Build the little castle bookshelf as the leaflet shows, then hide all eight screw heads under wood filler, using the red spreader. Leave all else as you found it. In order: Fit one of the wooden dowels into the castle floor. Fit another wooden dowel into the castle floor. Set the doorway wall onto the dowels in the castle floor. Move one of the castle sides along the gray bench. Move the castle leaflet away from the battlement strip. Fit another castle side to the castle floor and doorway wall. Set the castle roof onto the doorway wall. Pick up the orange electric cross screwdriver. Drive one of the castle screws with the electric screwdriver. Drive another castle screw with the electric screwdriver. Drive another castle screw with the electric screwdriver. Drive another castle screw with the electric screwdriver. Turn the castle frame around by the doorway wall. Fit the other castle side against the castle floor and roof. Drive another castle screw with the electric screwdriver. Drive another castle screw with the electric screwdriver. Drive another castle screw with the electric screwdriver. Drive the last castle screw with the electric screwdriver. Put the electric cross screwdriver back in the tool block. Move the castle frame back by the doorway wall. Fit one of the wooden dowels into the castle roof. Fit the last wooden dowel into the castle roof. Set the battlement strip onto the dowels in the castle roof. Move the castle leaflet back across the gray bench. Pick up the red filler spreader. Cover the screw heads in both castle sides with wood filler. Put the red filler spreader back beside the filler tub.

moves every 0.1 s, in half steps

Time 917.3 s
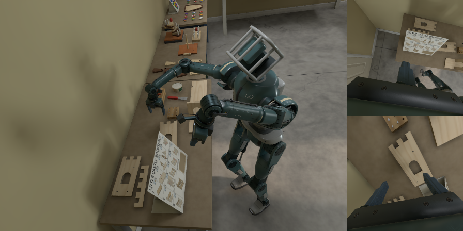C543 R416785567499600499594501466094e480723611 L481683402460591506515500599000e564675420

B531505490
B522504493
B513503495
hold
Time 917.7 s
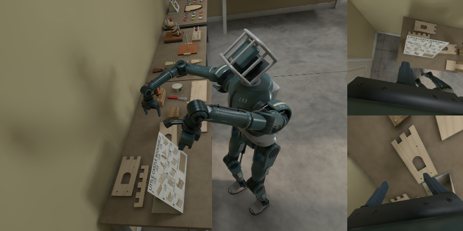C543 R410785565499600499593501464094e473723607 L472683399460591507517500599000e553675414

hold
hold
hold
hold
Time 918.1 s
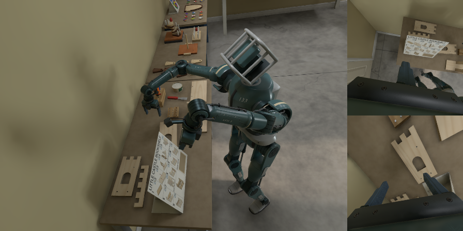C543 R411785566498600499593501464094e474723607 L472682399460591507517500599000e553675414

R501510496504498499466
R503524493508494499500
R506544487516486497500
R507560483521482494500
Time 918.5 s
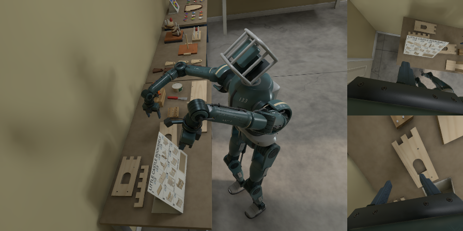C543 R412791564500600507596502471070e472724604 L472682399460591507517500599000e553675414

R507570481523480494500
R507572479526480496500
R508572478526480496500
R508572478526478496500e479526437
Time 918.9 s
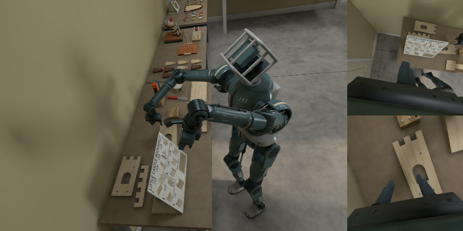C543 R413807559502597526599502486060e467730593 L472682399460591507517500599000e553675414

R507570479524478496500e483526436
R507564479522480496500
R506548485518486497500
R503530491512492498500
